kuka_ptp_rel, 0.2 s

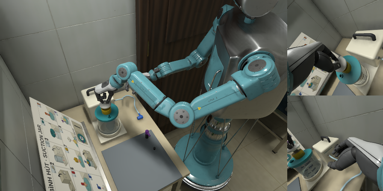R joints 20 10 -40 99 -18 -45 108, 541 -3 920, 47 73 -50, 84 -54 0, 30, tips 15 24 124, 21 70 125, 4 70 126. L joints 58 15 -38 78 16 -82 38, 642 161 995, 5 0 -100, -99 -12 -5, 0, tips 15 -36 124, 16 -58 126, 7 -44 63. Torso joints 355. Base. Camera 419 806 1687, 4 -71 -70, -100 -7 1

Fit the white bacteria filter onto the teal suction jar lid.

R: PTP_REL {A1 -0.15, A2 0.07, A3 0.00, A4 0.24, A5 -0.09, A6 -0.04, A7 0.02}
R: GRIP(30.6)
L: PTP_REL {A1 0.58, A2 0.09, A3 0.31, A4 0.79, A5 0.30, A6 -1.24, A7 -0.18}
L: GRIP(0.0)
L: SET_thumb({thumb_x -0.9, thumb_y 7.1, thumb_z 1.1})
L: SET_index({index_x -0.9, index_y -8.3, index_z 2.8})
